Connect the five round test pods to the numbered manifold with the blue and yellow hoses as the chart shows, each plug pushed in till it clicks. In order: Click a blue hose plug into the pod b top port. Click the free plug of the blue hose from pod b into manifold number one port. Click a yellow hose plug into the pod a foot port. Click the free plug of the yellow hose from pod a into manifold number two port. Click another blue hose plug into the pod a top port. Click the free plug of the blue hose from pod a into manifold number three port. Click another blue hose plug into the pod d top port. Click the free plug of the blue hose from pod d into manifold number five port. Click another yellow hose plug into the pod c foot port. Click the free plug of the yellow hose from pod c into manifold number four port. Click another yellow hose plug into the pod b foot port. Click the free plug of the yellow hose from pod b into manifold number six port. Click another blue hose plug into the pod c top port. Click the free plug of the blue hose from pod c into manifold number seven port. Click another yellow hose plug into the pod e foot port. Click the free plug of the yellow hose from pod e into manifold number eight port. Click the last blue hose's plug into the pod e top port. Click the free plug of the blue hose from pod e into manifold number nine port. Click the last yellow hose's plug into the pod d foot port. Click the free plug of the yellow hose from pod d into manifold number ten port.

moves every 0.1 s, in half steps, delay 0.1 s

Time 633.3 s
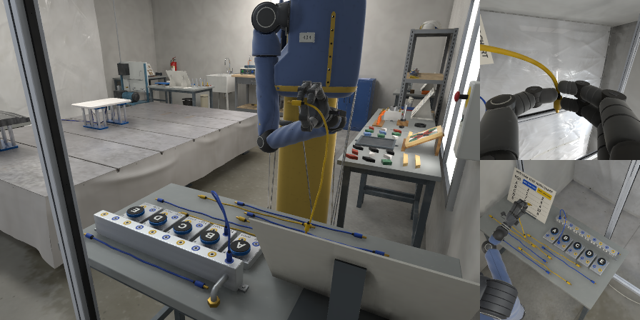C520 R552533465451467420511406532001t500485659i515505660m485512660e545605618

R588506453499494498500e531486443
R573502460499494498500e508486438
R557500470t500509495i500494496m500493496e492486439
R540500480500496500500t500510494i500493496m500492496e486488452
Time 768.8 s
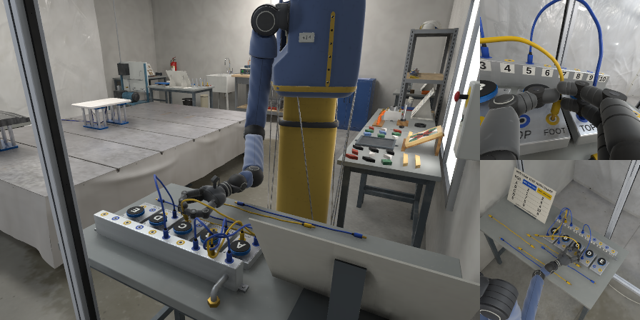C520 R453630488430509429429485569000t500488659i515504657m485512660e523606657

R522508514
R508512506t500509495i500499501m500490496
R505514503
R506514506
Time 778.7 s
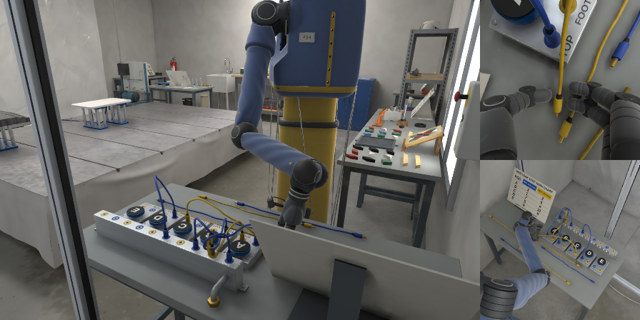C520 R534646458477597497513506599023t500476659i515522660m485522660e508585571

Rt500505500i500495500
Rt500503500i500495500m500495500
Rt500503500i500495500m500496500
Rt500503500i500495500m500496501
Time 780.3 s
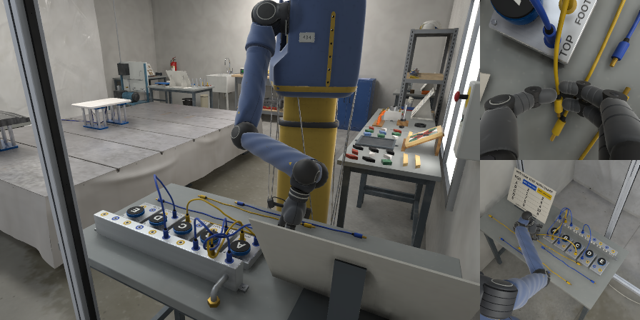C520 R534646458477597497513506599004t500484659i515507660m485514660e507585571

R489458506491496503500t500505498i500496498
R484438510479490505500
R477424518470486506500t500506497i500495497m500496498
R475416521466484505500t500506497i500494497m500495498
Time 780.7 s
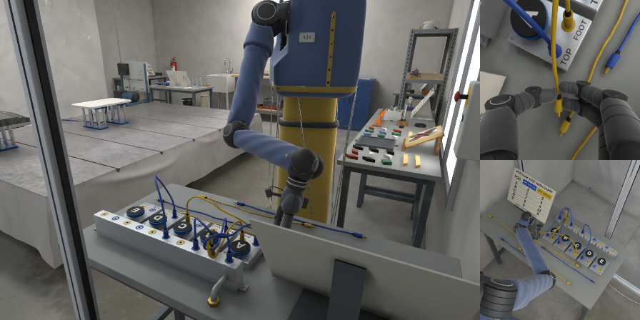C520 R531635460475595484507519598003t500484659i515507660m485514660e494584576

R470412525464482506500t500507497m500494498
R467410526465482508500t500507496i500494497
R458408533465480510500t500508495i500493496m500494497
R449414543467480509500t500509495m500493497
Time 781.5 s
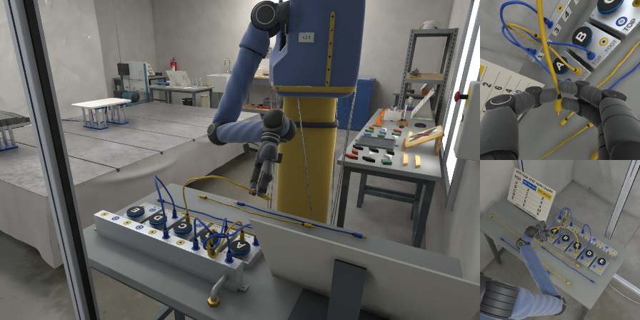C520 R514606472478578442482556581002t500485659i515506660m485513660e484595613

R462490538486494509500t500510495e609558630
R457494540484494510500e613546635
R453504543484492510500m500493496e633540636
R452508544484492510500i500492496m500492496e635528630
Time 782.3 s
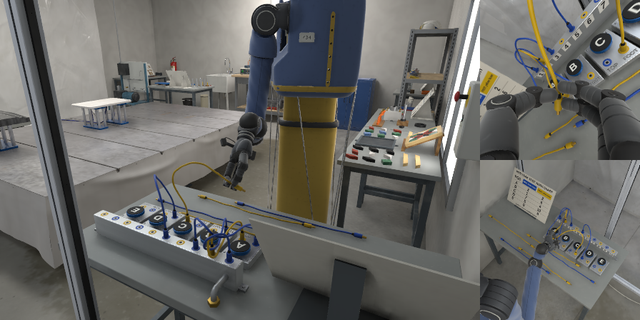C520 R491604484476561424461566565001t500485659i515505660m485513660e521606656

R413490466479488532500
R428494450482490536500
R445504443484492539500e449494481
R462512439486494541500e463496470
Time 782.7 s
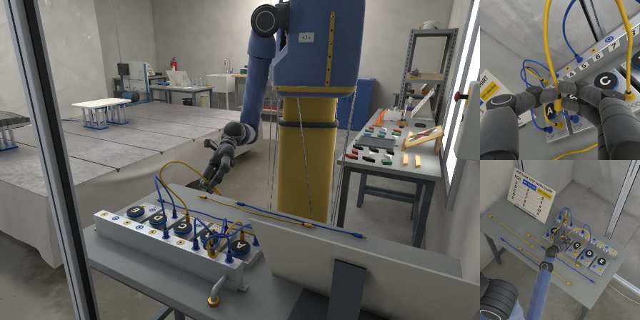C520 R475603474470544415441561553001t500485660i515505660m485513660e511605655

R474518441488496540500e475498464
R479518446492498539500e483498462
R480518448493498541500e482498460
R478518453495500542500e481496458
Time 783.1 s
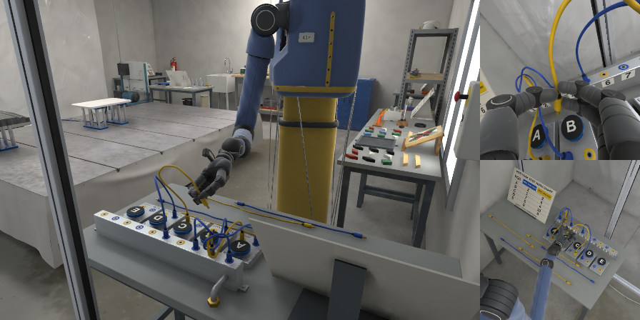C520 R470606462462529412425546547001t500485660i515505660m485513660e506605647

R476518455497500541500e481496456
R480518458499502540500e483496455
R481516458499502540500
R481514462502502542500
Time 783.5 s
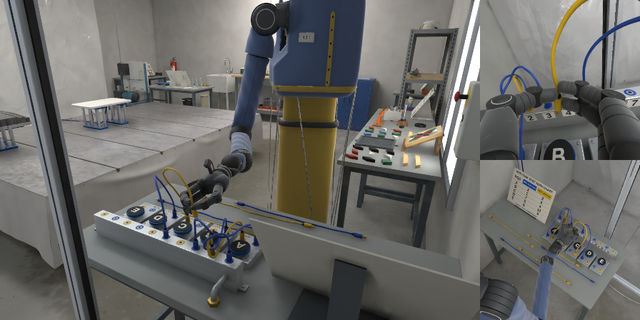C520 R465610452455516412415523547001t500485660i515505660m485513660e503604638

R481512462503502539500
R480512460502502531500
R478510459501502523500
R482508466
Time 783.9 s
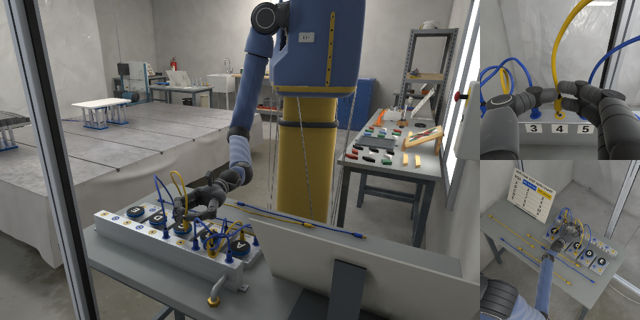C520 R460612443452506413413502549001t500485660i515505660m485513660e500603628

R488506479501500504500
R495500491
hold
hold
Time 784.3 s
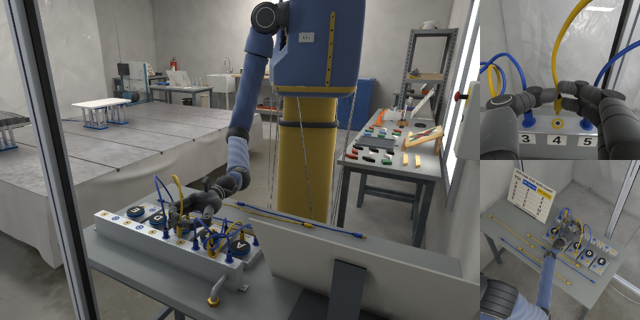C520 R458614440451505413413500549001t500485660i515505660m485512660e500602625

hold
R503498501
R504500505505500496500
R505504509509500490500e493498504
R506506511511500490500e493498504
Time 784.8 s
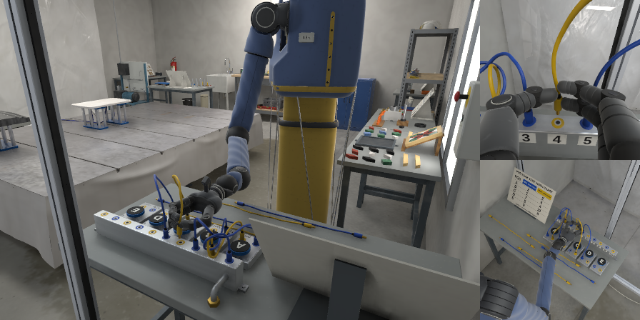C520 R458614441452508413413501549001t500485660i515505660m485512660e500602626

R503506509509500490500e496500501
R501506504506500494500e499500498
R499504498
R499504496
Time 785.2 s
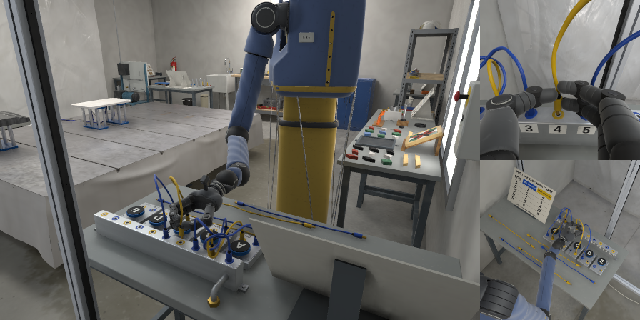C520 R458617442452516414413503549001t500485660i515505660m485512660e499602626

R499504496
R499504496
R499504498
R502506499
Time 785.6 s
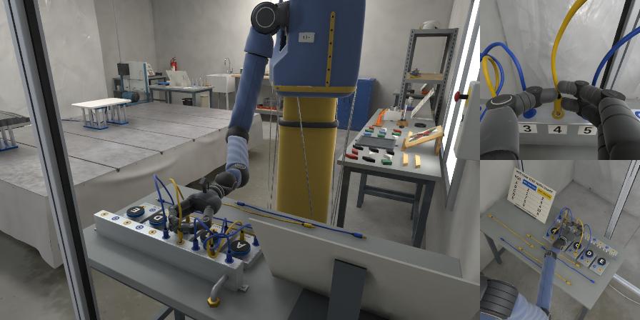C520 R458618441452516414413503549001t500485660i515505660m485512660e500602625

R503506501
hold
R503502503
hold
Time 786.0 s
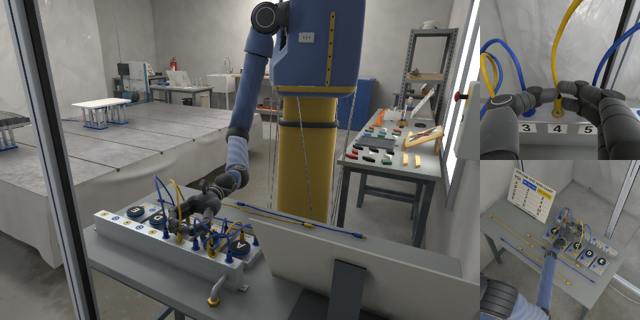C520 R458619441452516414413503549001t500485660i515505660m485512660e500602625

hold
R504504505
R504510505
R503514503
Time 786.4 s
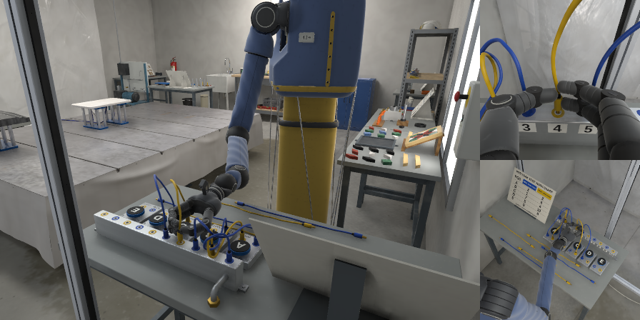C520 R458620441452516414413503549001t500485660i515505660m485513660e500602625

R502514499
R503514503
R504518507
R504522505
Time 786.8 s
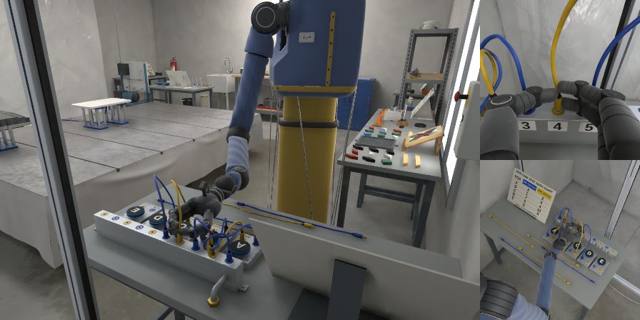C520 R458621441452516414413503549001t500485660i515505660m485513660e500602625

R503524501
R502518499
hold
R503508503e494500500
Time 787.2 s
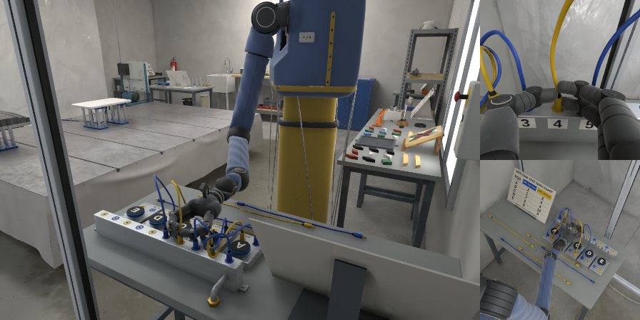C520 R458622441452516414413504549001t500485660i515505660m485513660e501602625

R503498503e492500501
R503496501e494500502
R503496503e498498501
R503498503e499498498
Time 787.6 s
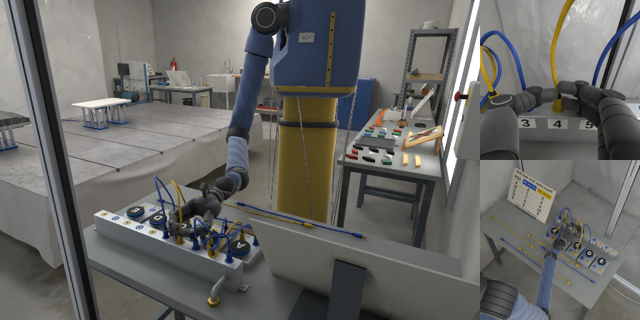C520 R458622441452516414413503549001t500485660i515505660m485513660e500602625

R503500503e499498496
R503502503
hold
hold
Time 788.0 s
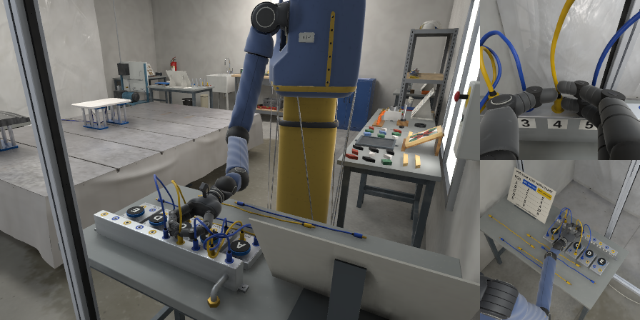C520 R458622441452516414413503549001t500485660i515505660m485513660e500602625

R503500503t500509494i500495497m500494497
Rt500502497i500504499m500500498
Rt500494499i500514500m500507500
R504500505t500491500i500517500m500510500
R504500507t500491501i500516501m500510501
R505496509t500495500i500508501
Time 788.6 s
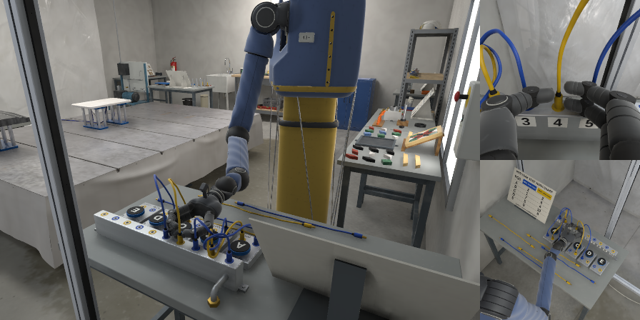C520 R458622441452516414413503549021t500477659i515520660m485521660e500602626

R512492521
R520490535501500502500t500500499m500501500
R527490550507500508500i500499500m500499500
R529492555514498516500e486500547
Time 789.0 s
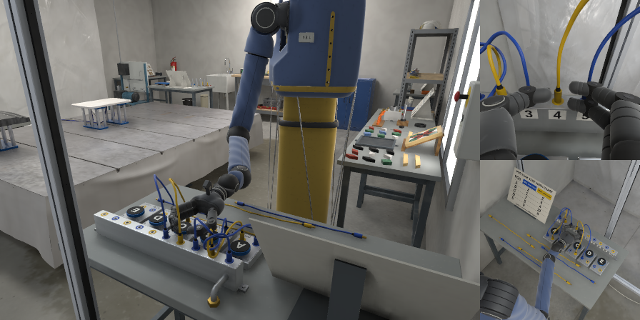C520 R461622448452517414413500549025t500475659i515523660m485524660e501603632

R522496545518494523500
R516500535522494528500
R513500527525492530500
R514500529525492530500
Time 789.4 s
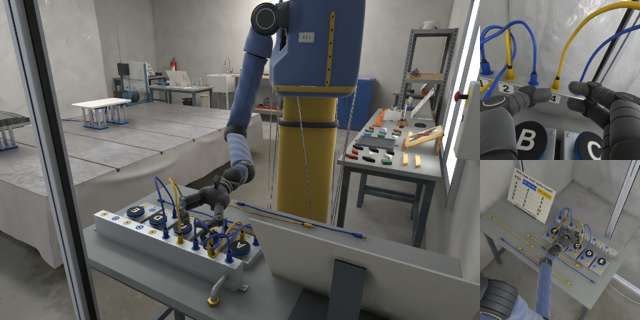C520 R465622456452521415413477543024t500476658i515522660m485523660e495602639

R515502531525492530500
R513502533525492530500
R513502533527490529500e462488519
R514506535526490527500e460486520
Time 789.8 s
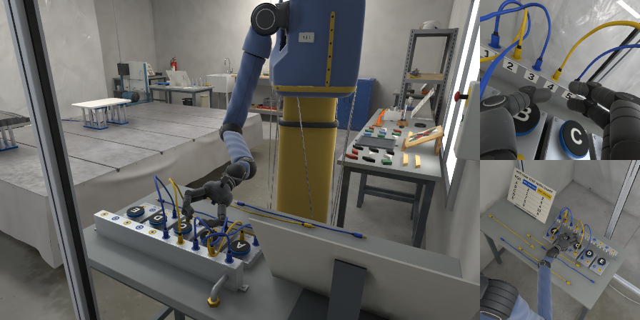C520 R467623463452527416418452531024t500476658i515522660m485523660e489600644

R515506539528490526500e463486521
R518506540528488526500
R524498540528488526500
R526486538528488526500
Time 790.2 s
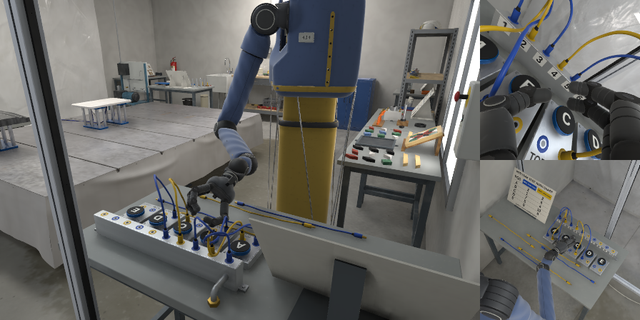C520 R471625471453534418427433514024t500476658i515522660m485523660e483597649

R531470530529486524500
R534456518530484521500
R535444505530484519500e468488473
R538434493529484518500e469488458
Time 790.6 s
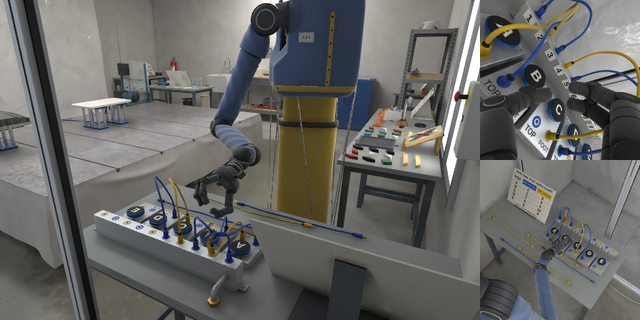C520 R477618475456543421439421490024t500476658i515522660m485522660e477595648

R537424485530482515500
R540414480532480512500
R540406474532478508500
R543398466531476504500
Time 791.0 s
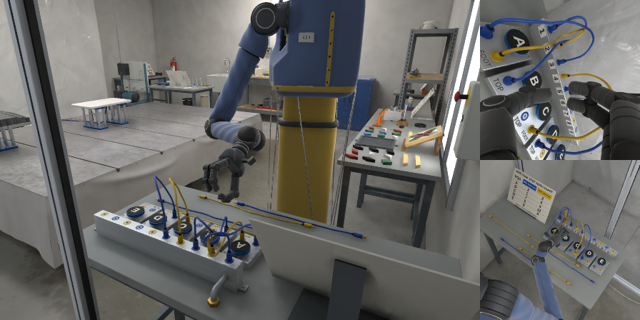C520 R485602472462556426450420465024t500476658i515522660m485522660e471592635

R547394463529476499500
R554396465526478495500
R564408472523480492500
R575426479521480488500e662548424
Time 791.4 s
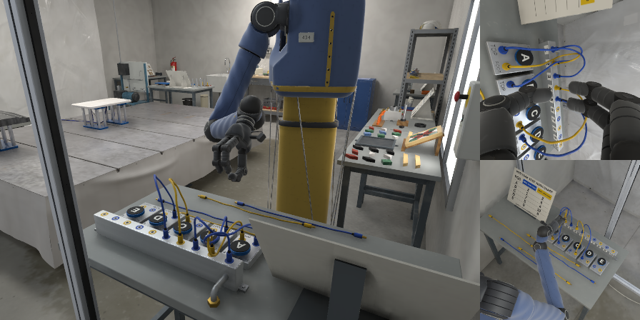C520 R495583465474570433457430444024t500476658i515522660m485522660e480594619

R580480498521482487500e675550455
R580536517521484487500e664542491
R574570530521486488500e632532514
R571572535521488488500
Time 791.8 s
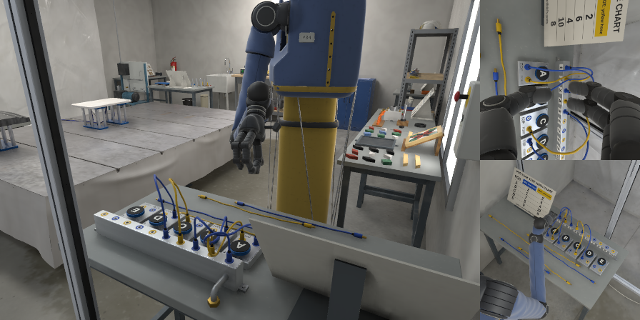C520 R511587467489581442459443429024t500476658i515522660m485522660e511603615

R575568536522490490500
R584562535525492492500
R590556535529492492500
R590554535532492493500
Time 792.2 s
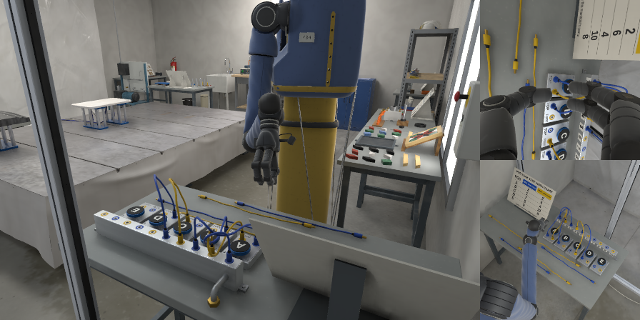C520 R528602475497590457461459417024t500476658i515522660m485522660e520604617

R584562531532494495500
R570576525535496499500
R554588517538496500500
R539594510540494499500
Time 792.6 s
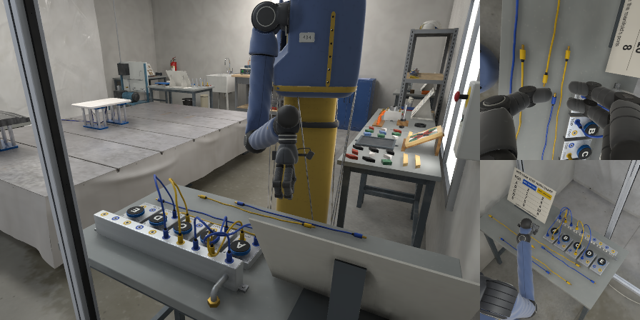C520 R542618481499598480463481409024t500476658i515522660m485522660e523603612

R525588506535496499500
R514574504527498499500
R506552504516498499500
R503532503
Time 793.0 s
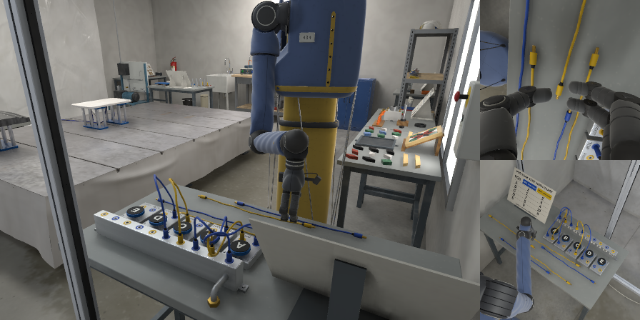C520 R546634482500600500466501406024t500476658i515522660m485522660e529602606

R501514502
hold
R503498501
hold
R503498501500502500500
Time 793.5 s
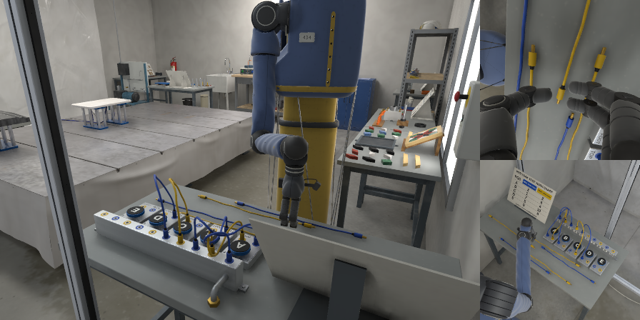C520 R546636482501600501466501406024t500476658i515522660m485522660e529603606

R499506498500510500500
R499516496500520500500
R497522497501526502500
R499524496499526503500
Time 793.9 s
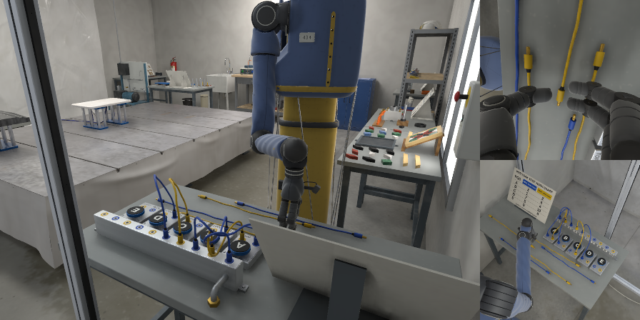C520 R545640481501600501455501411024t500476658i515522660m485522660e529602606

R499528496498516501500
R502532499
R503528503500502500500
R503520503
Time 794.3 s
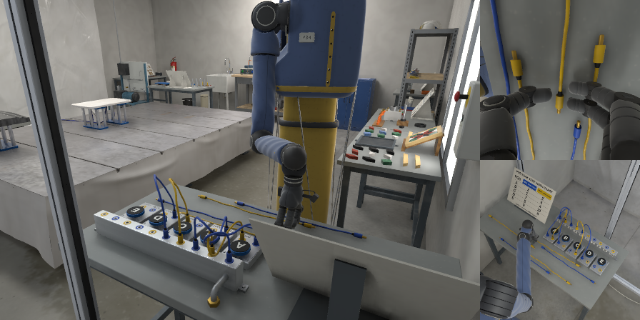C520 R545646481501600501448501415024t500476658i515522660m485522660e529603607

R501508502
R501502502
hold
R503498501
Rt500503500i500497500m500496500
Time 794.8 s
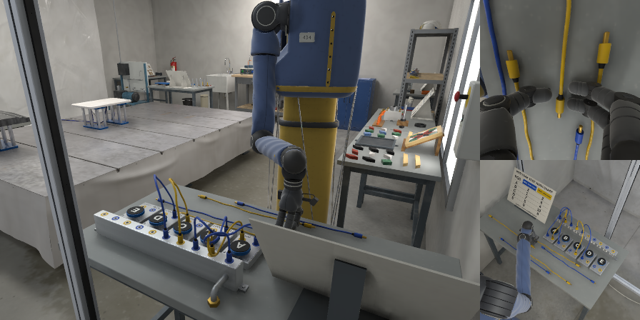C520 R545648481500600501448501415024t500476658i515522660m485522660e530603607

Rt500505500i500495500m500495500
Ri500495500m500495500
Rt500504500i500495500m500495500
Rt500503500i500495500m500495500
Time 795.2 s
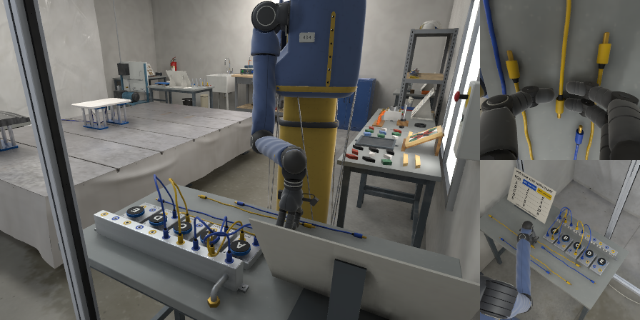C520 R545648481500600501448501415014t500481658i515517660m485517660e530603607

Rt500503500i500495500m500495500
Rt500503500i500495500m500495500
Rt500504500i500495500m500495500
Rt500499500i500495500m500499500
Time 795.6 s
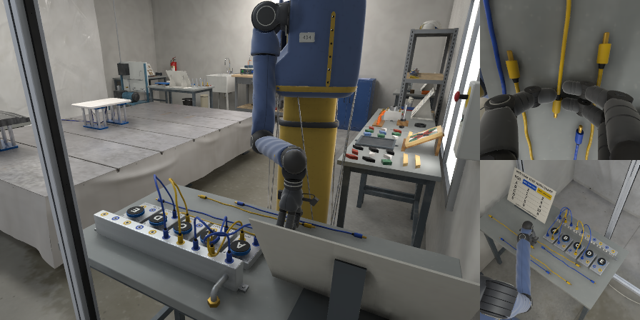C520 R545648481500600501448501415006t500484659i515511660m485512661e530603607

Rt500500499i500500499m500499499
Rt500504498i500498498m500496498
Rt500508496i500496497m500493497
R503496501t500509496i500494497m500492496
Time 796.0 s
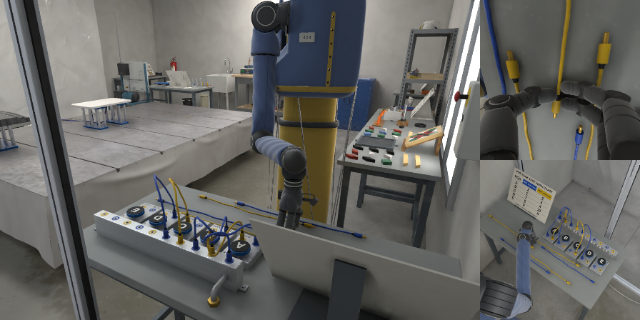C520 R545648481500600501448501415003t500485658i515510659m485511660e530603607

R501486502498500501500i500494497
R499474503496502501500t500508496m500492496
R497462505490510501500t500506497i500496498m500493497
R494456508480518503500t500504498i500498499m500495498
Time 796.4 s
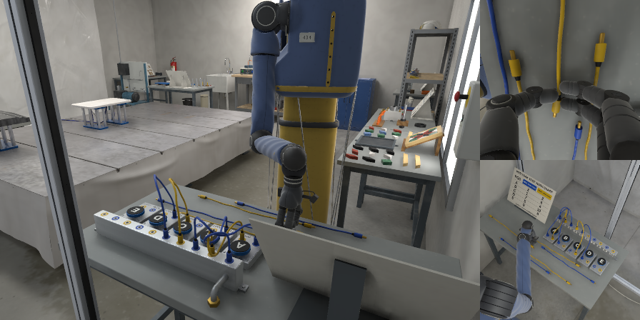C520 R544643481500600497445498416001t500486658i515508659m485511660e528603608

R492454513473524503500t500502499i500499500m500496499
R488456515471526501500
R485460518470528500500
R479464518470528500500
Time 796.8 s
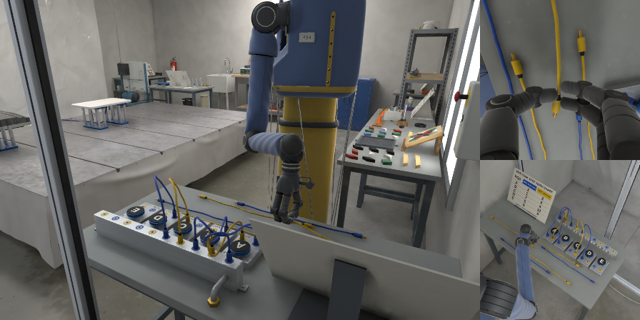C520 R542635483497597478431481430003t500485659i515509660m485511661e518605619

R475468521472526497500
R472470524470526498500
R471474527469526496500
R467478528469524496500
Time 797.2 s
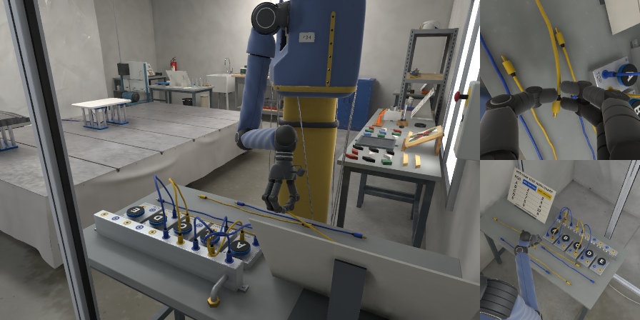C520 R536629487493591459419471449003t500485659i515509660m485511661e509605633

R465480529468524494500
R463482529466524494500
R461484528466524495500
R458486527466522493500
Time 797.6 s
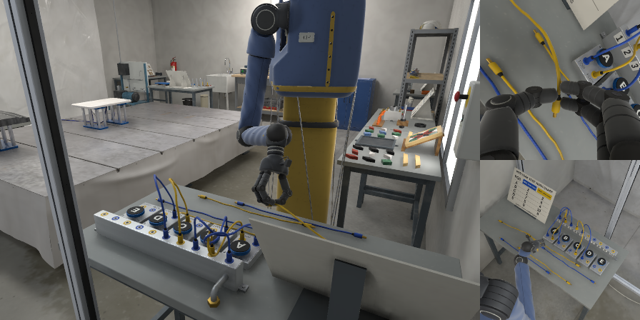C520 R528625492489580441410467471002t500485659i515509660m485511661e517606652

R454488526466522493500e606494608
R452488527466520493500t500504498i500498500m500495498e575488601
R446490522463520491500e535484590
R444492521463518489500t500505497i500498499m500494497
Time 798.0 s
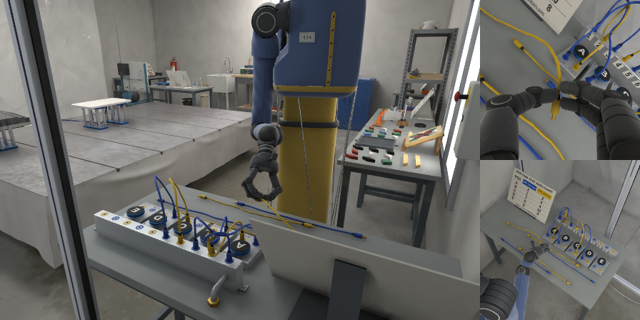C520 R517622496485565426405469492001t500485659i515507659m485510661e533604672

R441494518463516489500t500506497i500498499
R437494515463516489500
R434498510463514489500t500507496i500498499m500493497
R429500503463514489500
